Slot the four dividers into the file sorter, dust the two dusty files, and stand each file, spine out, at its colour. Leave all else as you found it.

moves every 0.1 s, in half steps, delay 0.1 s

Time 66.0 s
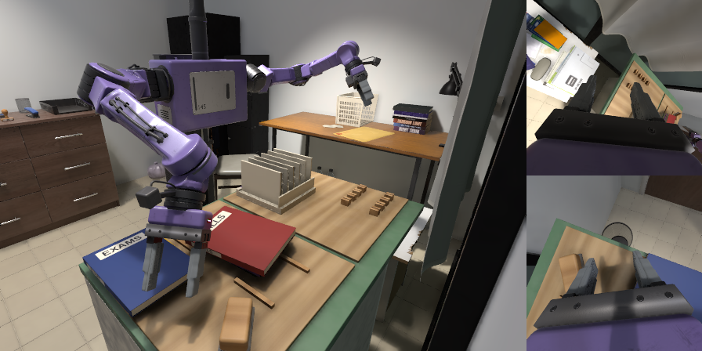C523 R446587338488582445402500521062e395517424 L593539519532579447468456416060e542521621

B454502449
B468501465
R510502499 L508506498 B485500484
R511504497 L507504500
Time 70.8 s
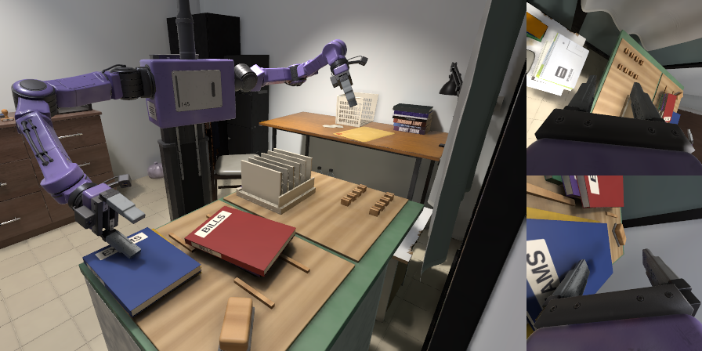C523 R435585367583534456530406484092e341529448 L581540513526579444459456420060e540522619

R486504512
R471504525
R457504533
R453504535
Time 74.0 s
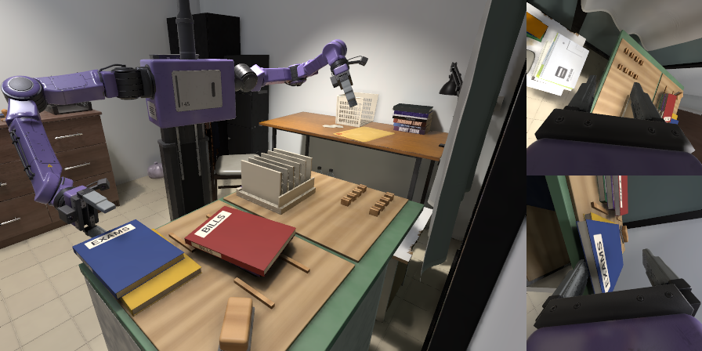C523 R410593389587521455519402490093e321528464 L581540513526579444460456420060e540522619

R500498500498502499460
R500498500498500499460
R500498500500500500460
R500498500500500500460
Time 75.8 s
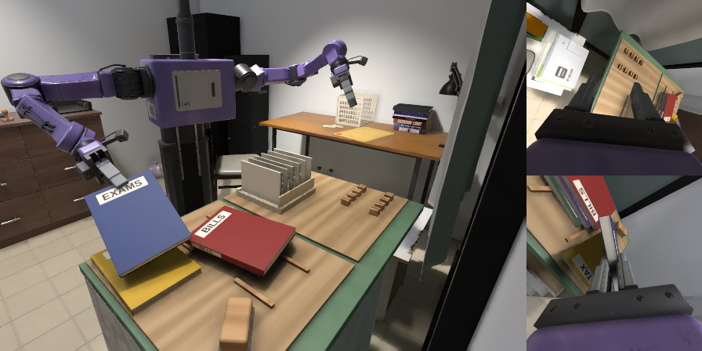C523 R421567398572542445508416446016e314525474 L581540513526579444460456420060e540522619

R560426610562530502500
R562434619562530505500
R562440623560530508500
R561446627557532510500
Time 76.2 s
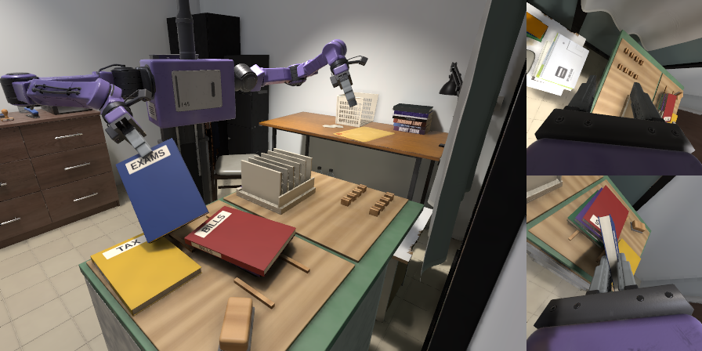C523 R431555418561565454497444417016e319523466 L581540513526579444460456420060e540522619

R561452632552534515500
R562460635548536517500
R562466637544538517500e633448414
R564474638539540516500
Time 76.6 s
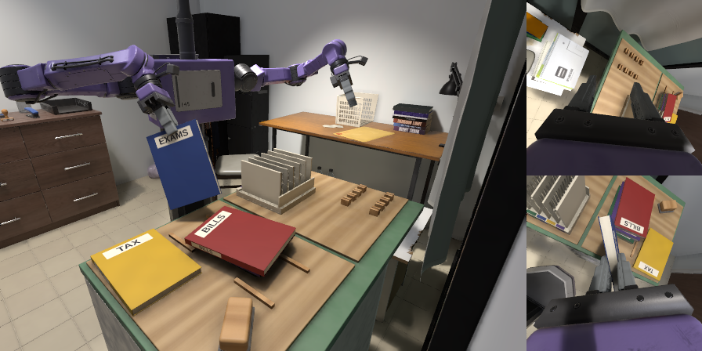C523 R443547444542585469481475405015e337515450 L581540513526579444460456420060e540522619

R567480638533544515500
R570490637526544511500
R572500636520544505500
R573508635515542498500
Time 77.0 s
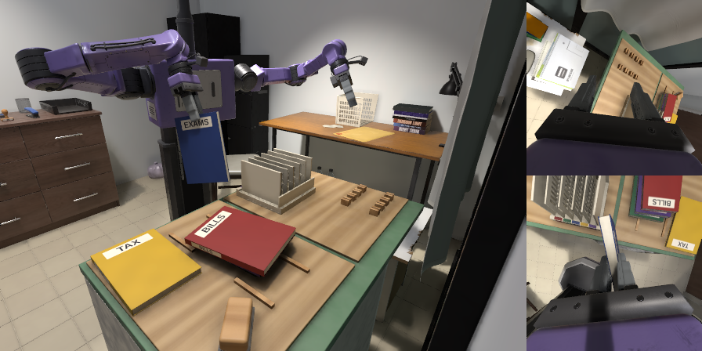C523 R454545468528593476457489410015e366505442 L581540513526579444460456420060e540521619

R575514631512542491500
R572518617508536486500
R565518602508530484500
R543512565504518486500
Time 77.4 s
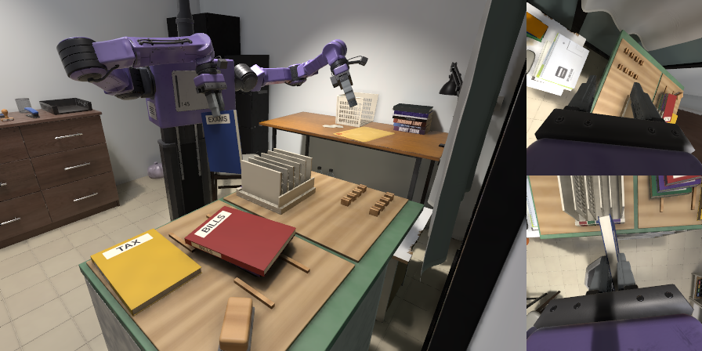C523 R465547487527593475439496421015e392502444 L581540513526579444460456420060e540521619

R521504531
R506500506
hold
hold
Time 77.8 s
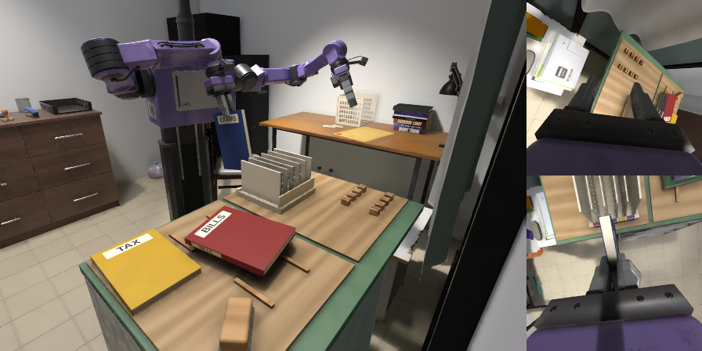C523 R469549493530592475435500424015e396503445 L581540513526579444460456420060e540521619

hold
hold
hold
R500496500
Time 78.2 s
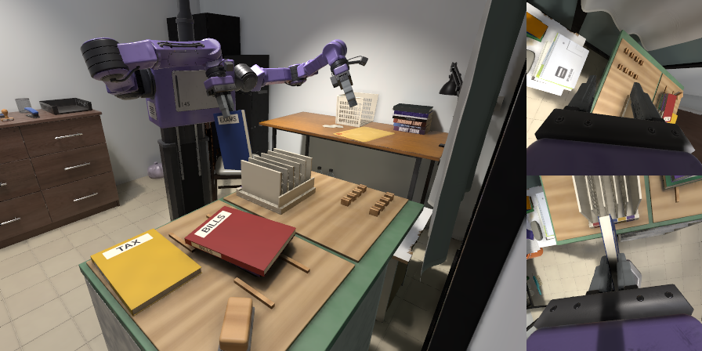C523 R469549493530592475435500424015e396503445 L581540513526579444460456420060e540522619

hold
hold
hold
R519500483
R538502467499502502500e510512499
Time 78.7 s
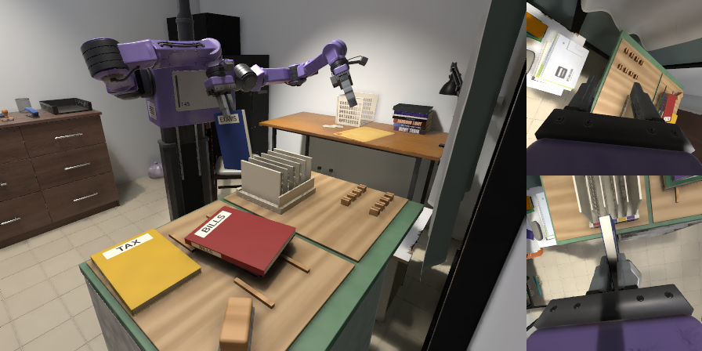C523 R470549493530592475435500424015e396503445 L581540513526579444460456420060e540522619

R554502453501502503500e515512502
R558502450502502504500
R563502445502500504500
R568502440503500507500
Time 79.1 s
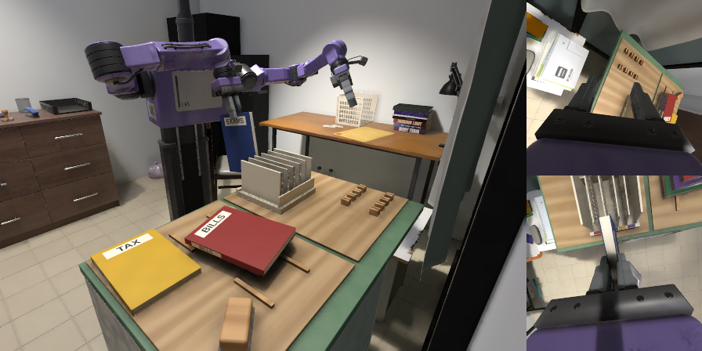C523 R479549485527593476434500425015e399505445 L581540513526579444460456420060e540522619

R574500435507500509500
R578500432508500510500
R581500430510500511500
R581500430508500510500
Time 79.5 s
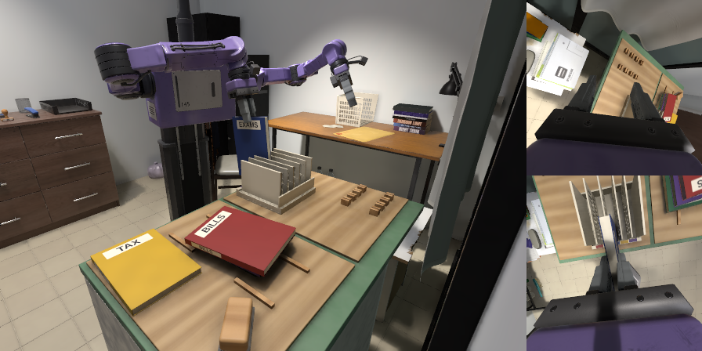C523 R492550474522596480434499425015e406505448 L581540513526579444460456420060e540522619

R581500430508500510500
R578500432507500509500
R563500445506500506500
R548498459
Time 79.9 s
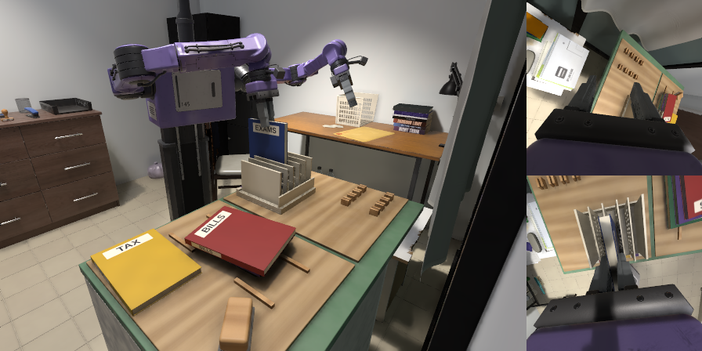C523 R506551461515598485434499425015e416506454 L581540513526579444460456420060e540522619

R527502479
R510510492
R500516500
R497518501
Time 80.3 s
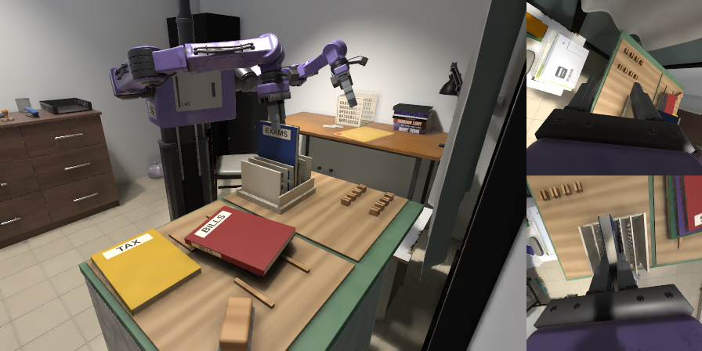C523 R510552458515598486434499425015e419507455 L581540513526579444460456420060e540522619

hold
hold
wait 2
R500498500500500500500
hold
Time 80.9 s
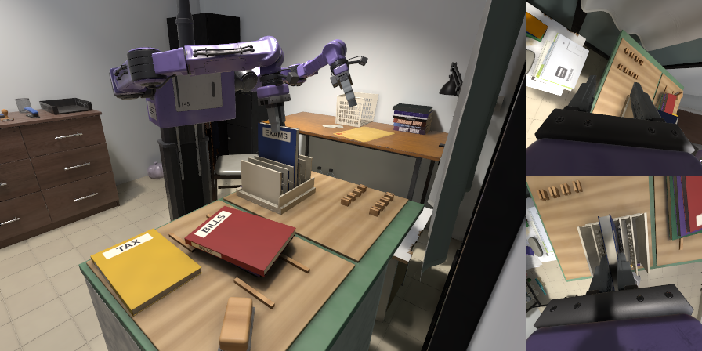C523 R510553457515598486434500425015e419507455 L581540513526579444460456420060e540522619

hold
hold
hold
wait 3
R500500500500500500510
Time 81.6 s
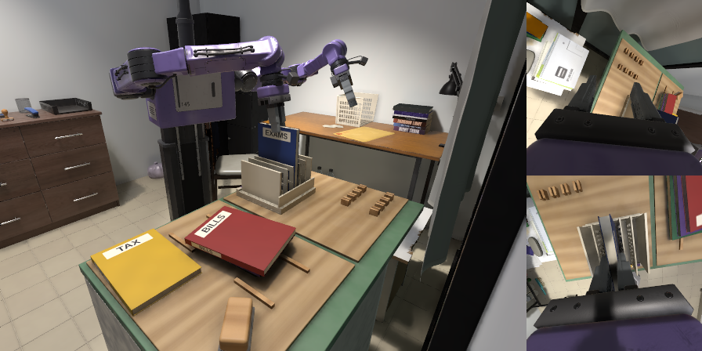C523 R510553457515598486434499425015e419507455 L581540513526579444460456420060e540522619

R500500500500500500507
hold
hold
R497494501
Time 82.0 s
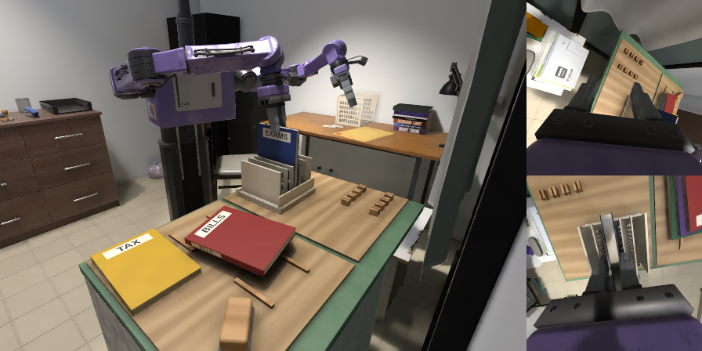C523 R510553457515598486434499425022e419507455 L581540513526579444460456420060e540522619

R495472504
R490446508
R489426510
R485424498497498501517
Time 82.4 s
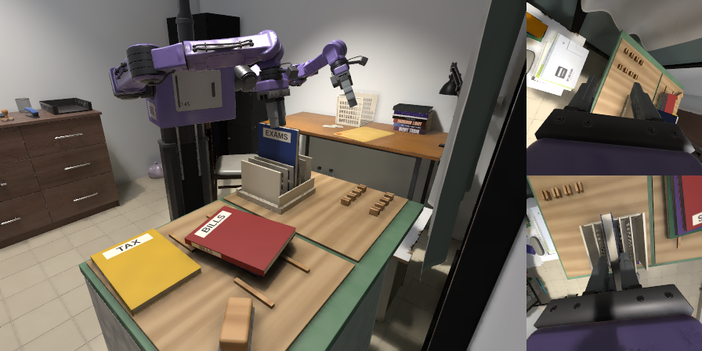C523 R509546458515598486434499425022e418503456 L581540513526579444460456420060e540522619

R465450453482488503500
R442486405467478504521
R428518371456468504500
R426536363452464502518
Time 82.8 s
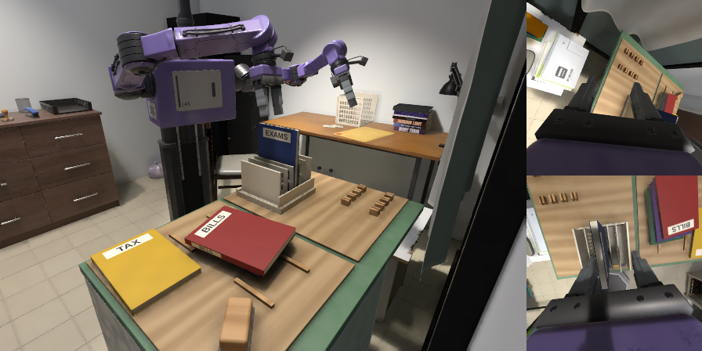C523 R501541446516595473443486419057e409498452 L581540513526579444460456420060e540522619

R428548366451464501500
R431556373449464500516
R433562378449462500500
R434566381447462499500
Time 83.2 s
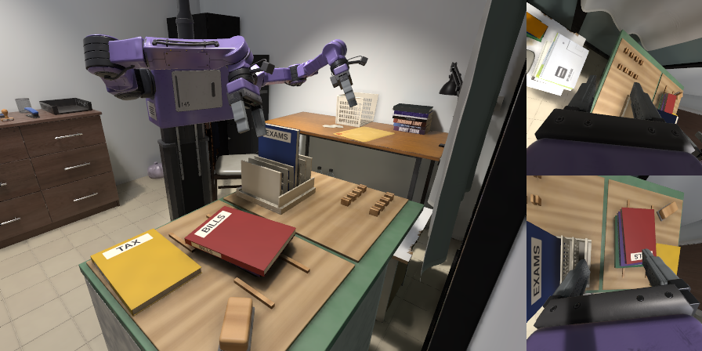C523 R489550423525583450462461416091e392502444 L581540513526579444460456420060e540522619

R429568385448462497500e391554472
R426570390450462498500
R423568396449462500500
R418568400449462500500
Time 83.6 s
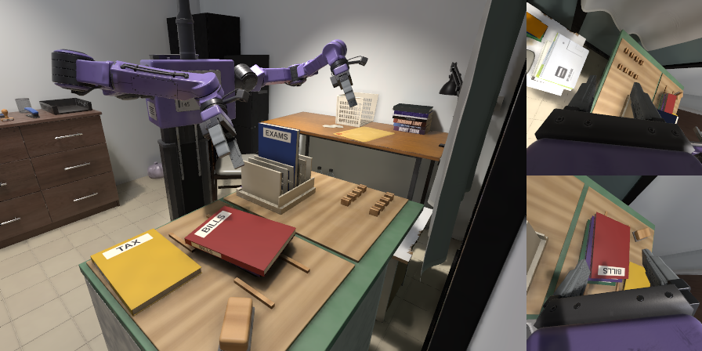C523 R477562403539564434480436426091e372511440 L581540513526579444459456420060e540522619

R412566406450462503500
R404564410451462504500
R400558414453462509500
R394556420453464512500
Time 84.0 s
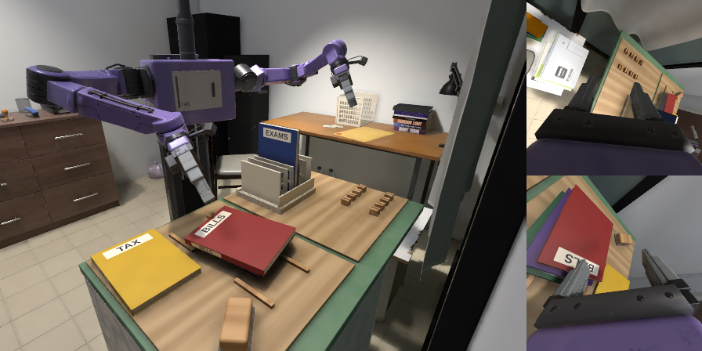C523 R461573387554545429497416445091e353521442 L581540513526579444459456420060e540522619

R389550424458462517500
R387548428461462519500
R392538435466464522500
R408532447473470521500
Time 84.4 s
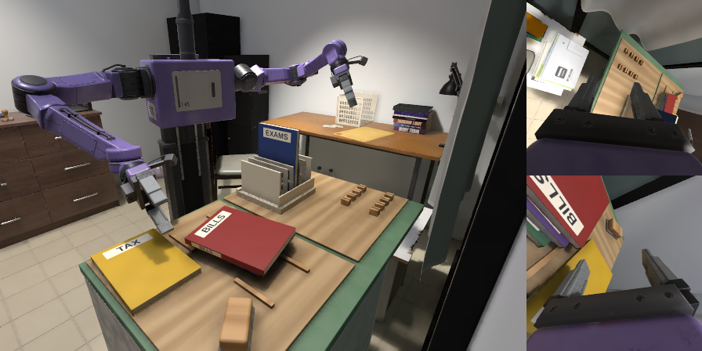C523 R441581374565534432516406468091e339527449 L581540513526579444459456420060e540522619

R440520469484480516500
hold
hold
hold
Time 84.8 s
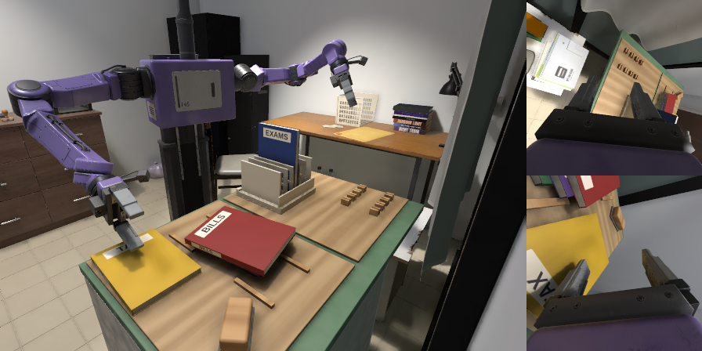C523 R434584371569534436525406477091e335529451 L581540513526579444460456420060e540522619

hold
R501512498
R504522498
R504530498
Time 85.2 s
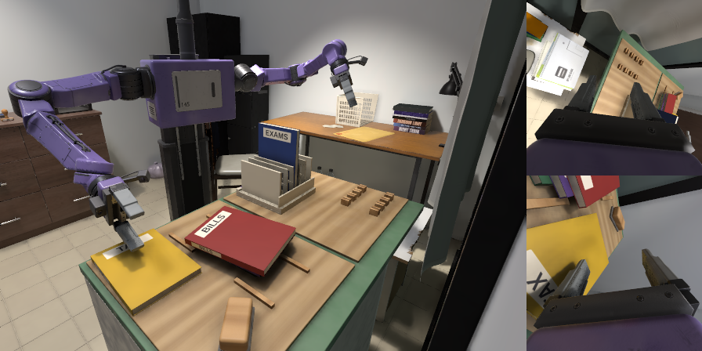C523 R434585370569534436525406477091e336530451 L581540513526579444459456420060e540522619

R503528499
hold
R496508502
R485502514500500500503
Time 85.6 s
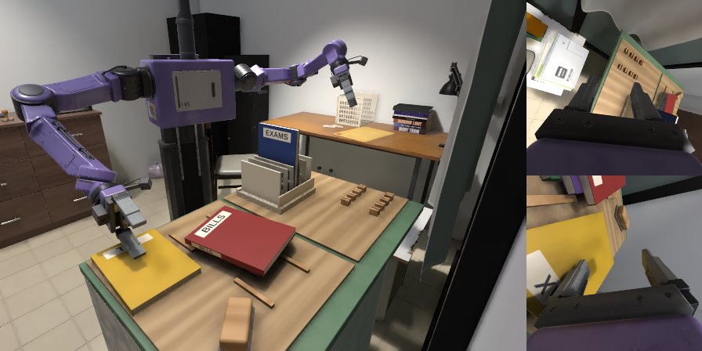C523 R434589370569534436525406477091e337532451 L581540513526579444460456420060e540522619

R470502526
R457502537502500501500
R453504540
R453504540
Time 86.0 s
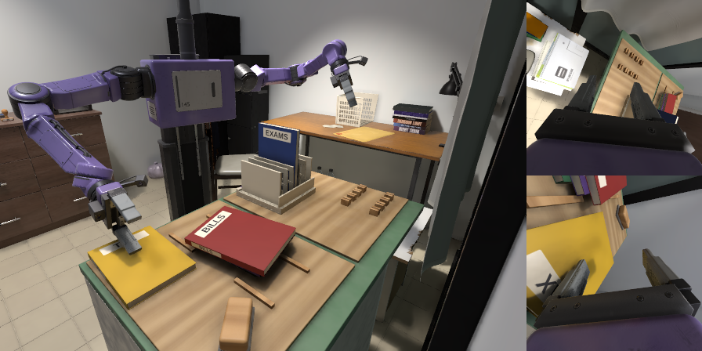C523 R427589376569534436525406477093e331530455 L581540513526579444459456420060e540522619

R457504537
R469502528
R482500515
R489490507
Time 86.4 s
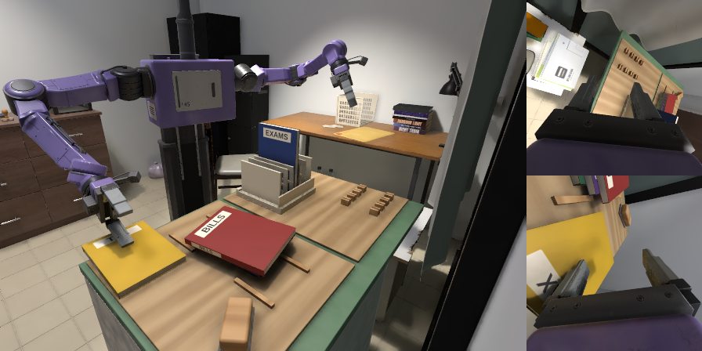C523 R423589381569534436524406477093e326529459 L581540513526579444460456420060e540522619

R487478511500500500500
R467478527497500498500
R447484550492500493500
R429494565490500489500
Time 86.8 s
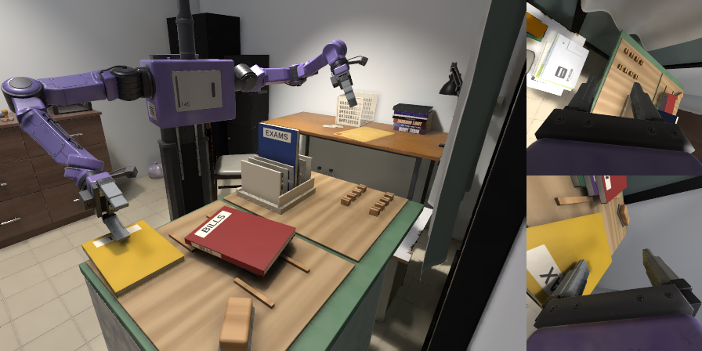C523 R418586384569532435524405478094e321527464 L581540513526579444460456420060e540522619

R425496572489500487500
R427496571491500488500e456472562
R432500567490500489500e465470558
R456520546
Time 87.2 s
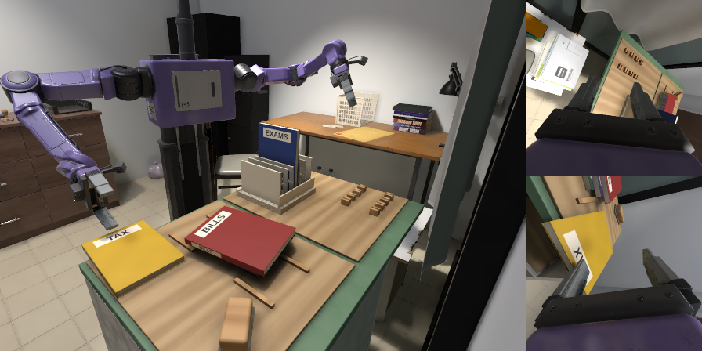C523 R405585397570523433517403484094e313523476 L581539513526579444459456420060e540521619

R480544521496498495500
R502560501
R506566494
R505546496
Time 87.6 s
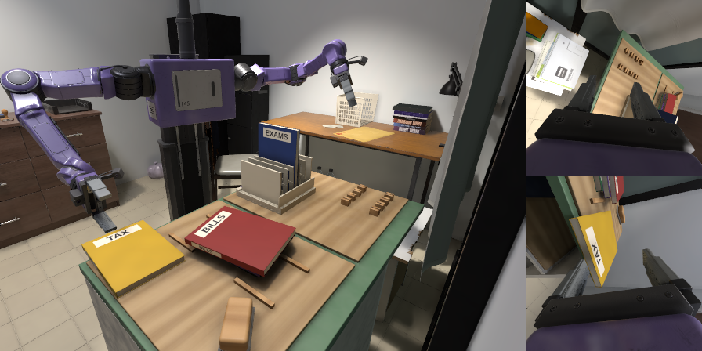C523 R403594399572521433515402486094e315524472 L581540513526579444460456420060e540521619

R501522498
hold
hold
hold
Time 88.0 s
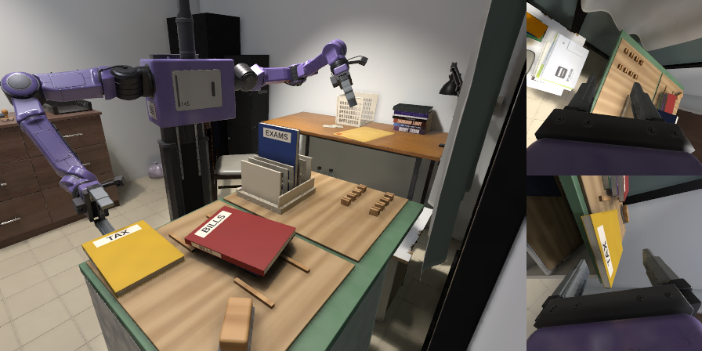C523 R403596399572521433515402486094e316525471 L581540513526579444460456420060e540521619

hold
hold
hold
R498500499
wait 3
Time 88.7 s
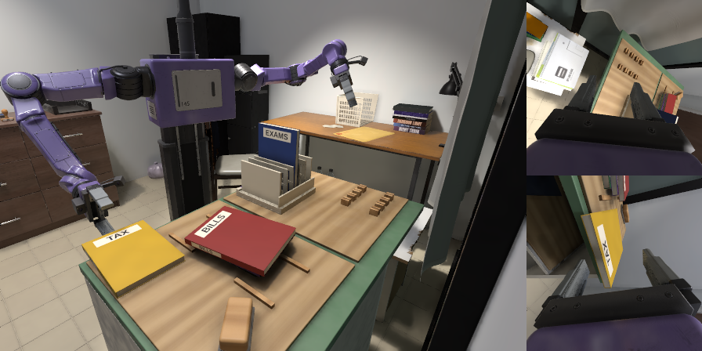C523 R403597399571521433515402486094e316525471 L581540513526579444460456420060e540521619

hold
R513498489
R527498479
R538498471
R537500473
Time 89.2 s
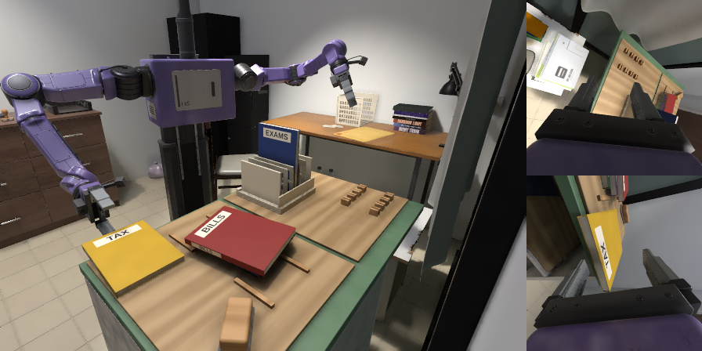C523 R406596396572521433515402486094e318527468 L581540513526579444460456420060e540521619

R526500480
hold
hold
R500500500500500500460
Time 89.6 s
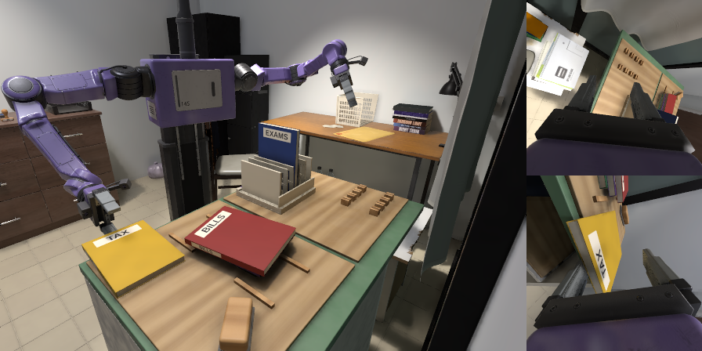C523 R410596393572521433515402486094e320528465 L581540513526579444460456420060e540521619

R500500500500500500460
R500500500500500500460
R500498500500500500460
R500498500500500500460
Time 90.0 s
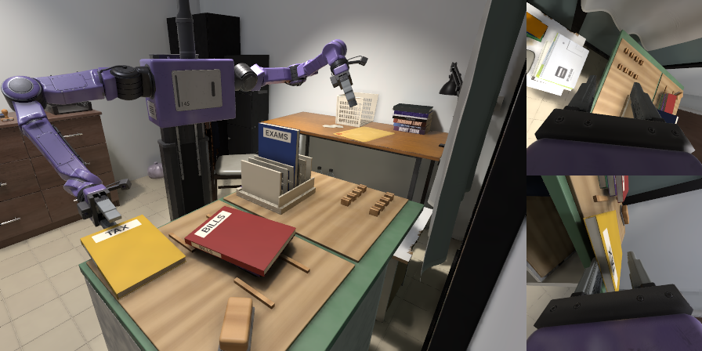C523 R409597393571521433515402486016e320528466 L581540513526579444460456420060e540521619

R500498500500500500483
hold
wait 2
R500466500
R504432500503504499500
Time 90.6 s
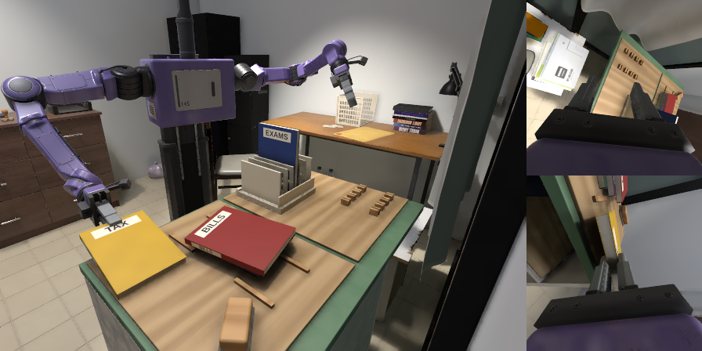C523 R409596393572520433514402486016e320528466 L581540513526579444460456420060e540521619

R531406500506518485500
R561402504512534468500
R588406517520546458500
R597412532531548460500
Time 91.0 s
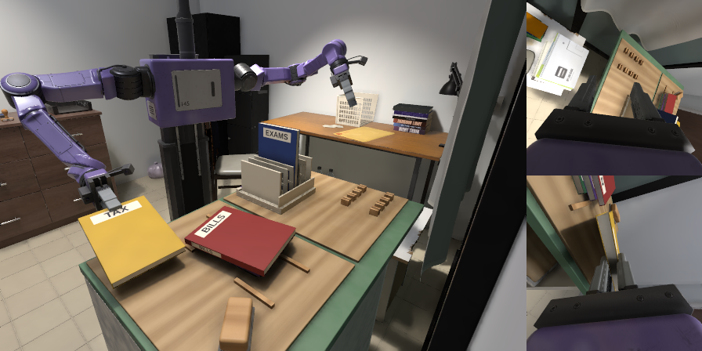C523 R415582393564518425503402479016e319526467 L581539513526579444459456420060e540521619

R598416554541546466500e547512449
R593420574549542473500
R585426595553536481500
R578432607557532487500
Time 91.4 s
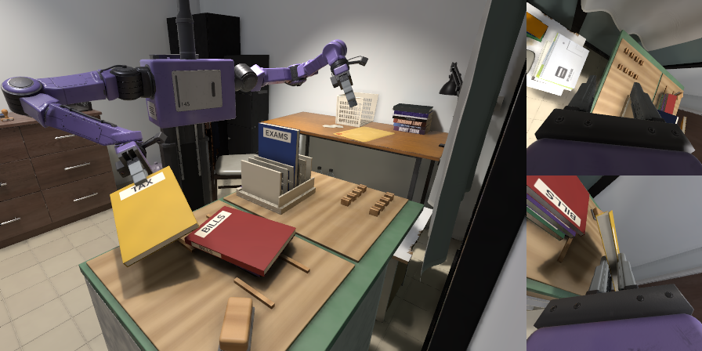C523 R432568403545529415476413457016e329528456 L581540513526579444460456420060e540522619

R569442618560528494500
R562450626564526498500
R553456634565526504500e616466441
R547462640564524506500
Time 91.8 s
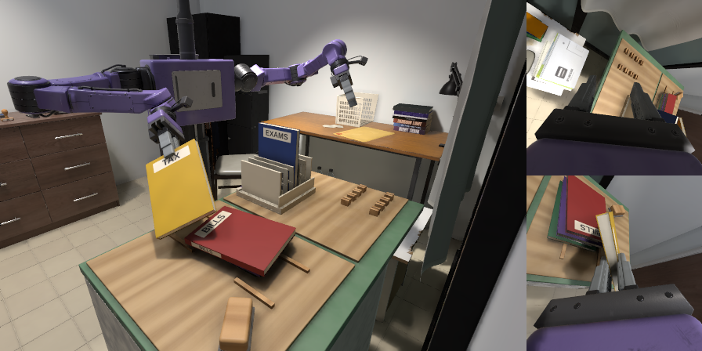C523 R443559423531560426465435432016e347523445 L581540513526579444460456420060e540522619

R541468646566524507500
R537474648565522508500
R534480653565524508500
R535484656563524507500
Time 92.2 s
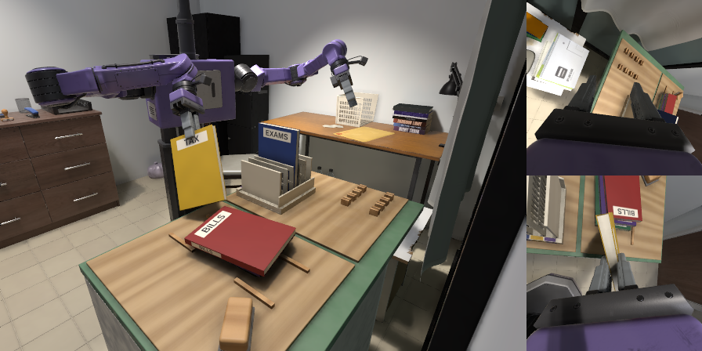C523 R450554449518587454457464417016e367518440 L581540513526579444460456420060e540522619

R538486658556526503500
R544484652548528498500e618532505 Le499500502
R553482634533532492500
R557480608521532485500
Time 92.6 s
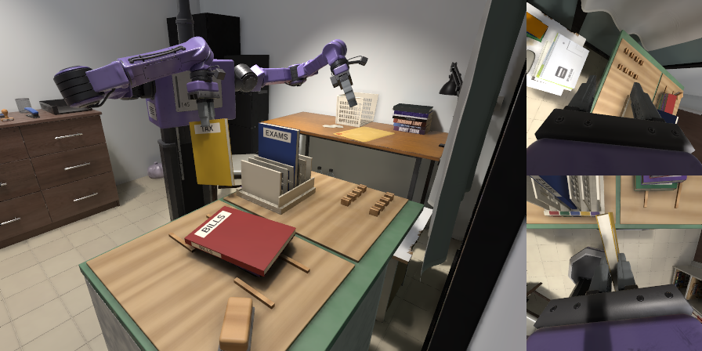C523 R457551476511598483446491417015e387521440 L581540513526579444460456420060e540522619

R544484566510524487500
R524492530
hold
hold
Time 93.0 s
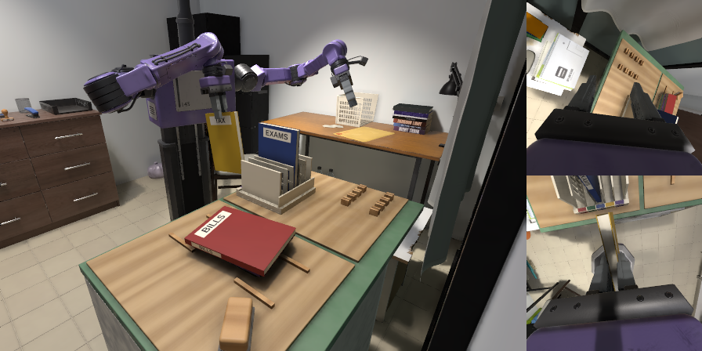C523 R463549487515598488436500424015e396523442 L581540513526579444460456420060e540522619

hold
R520498482
R540498468
R554498453500502500500
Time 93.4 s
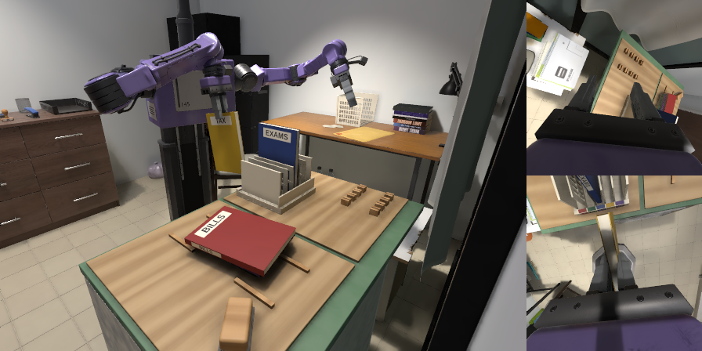C523 R465549486515598488435500424015e396523442 L581540513526579444460456420060e540522619

R559500449502502501500
R564500443502502504500
R570500442505500508500
R576500436507500509500
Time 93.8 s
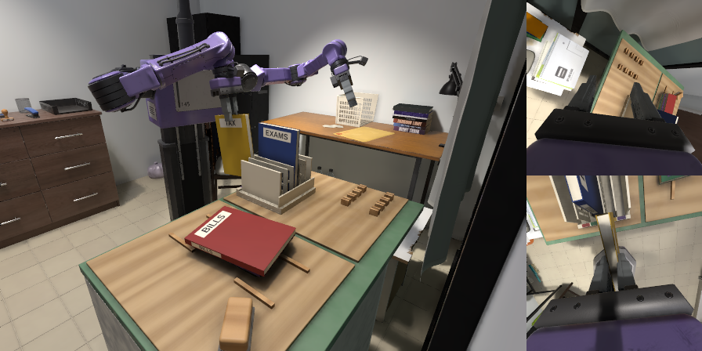C523 R477549475512599490434500424015e400521443 L581540513526579444460456420060e540522619

R579500433508500510500
R581500430508500510500
R581498427508500510500
R581498430508500510500
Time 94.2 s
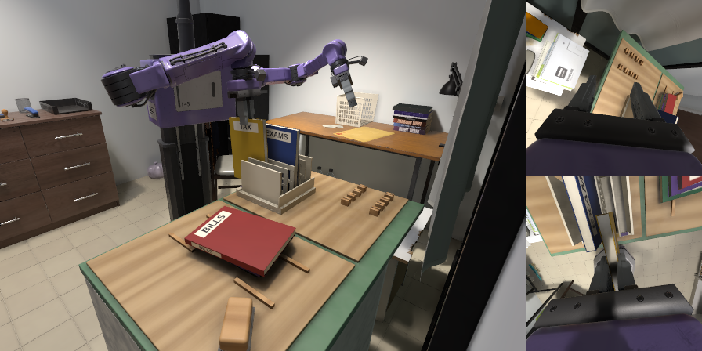C523 R489550465506600495435500424015e409517447 L581540513526579444460456420060e540522619

R578498432508500510500
R566500444
R548500459
R527506479
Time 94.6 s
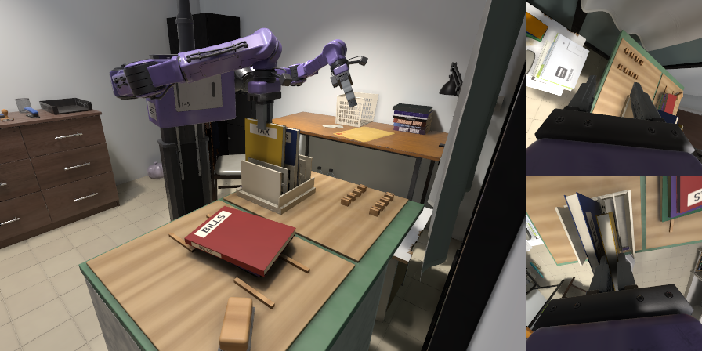C523 R502550454500600500435500424015e421514455 L581540513526579444460456420060e540522619

R510510492
R500516500
R497516501
R497512501
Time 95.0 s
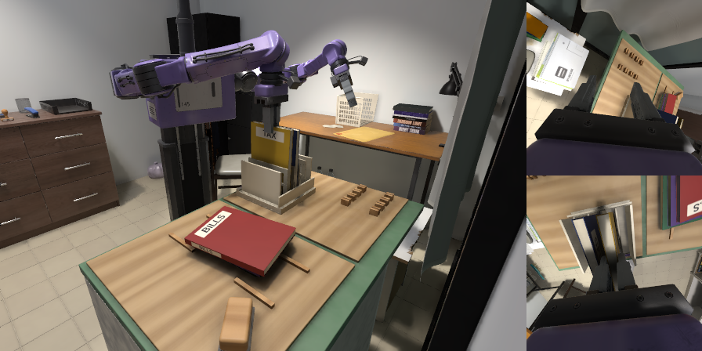C523 R504553452501600499435500424015e422515455 L581540513526579444460456420060e540522619

hold
hold
hold
hold
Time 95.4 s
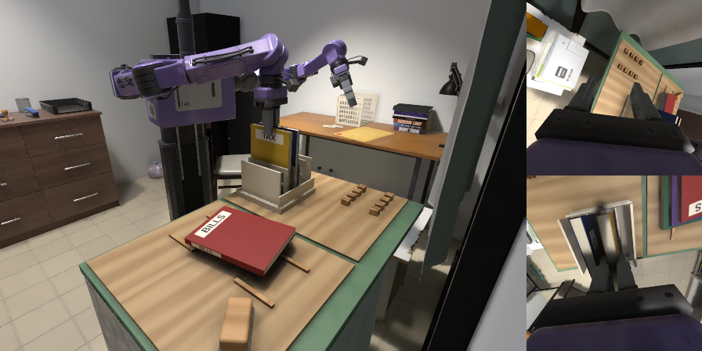C523 R504553452501600499435500424015e421515455 L581540513526579444460456420060e540522619

R500498500500500500500
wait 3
R500500500500500500510
R500500500500500500507
hold
